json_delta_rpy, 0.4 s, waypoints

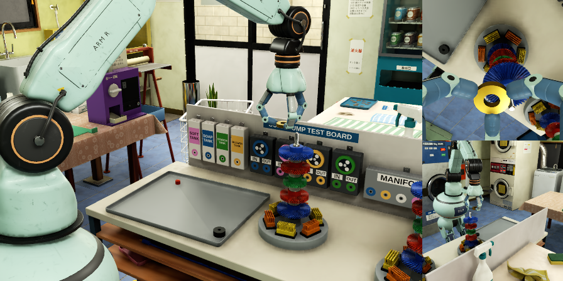R 520 -225 1036, -1 1 -100, 18 -98 -1, 34, tips 0 -26 132, 21 12 131, -21 12 132. Base. Camera -434 -653 1359, 78 53 -33, 56 -83 -2

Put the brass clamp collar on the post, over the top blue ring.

{"arm": {"position": {"x": -3.6, "y": -36.3, "z": 4.5}, "rotation": {"roll": -0.3, "pitch": -0.1, "yaw": -1.9}, "grip": 0.14, "thumb": {"thumb_x": 0.0, "thumb_y": 1.8, "thumb_z": -0.9}, "index": {"index_x": -2.8, "index_y": -1.8, "index_z": -1.2}, "middle": {"middle_x": 3.0, "middle_y": -1.6, "middle_z": -1.2}}, "base": {"forward": -0.1, "left": -0.1, "turn_left": 0.0}}
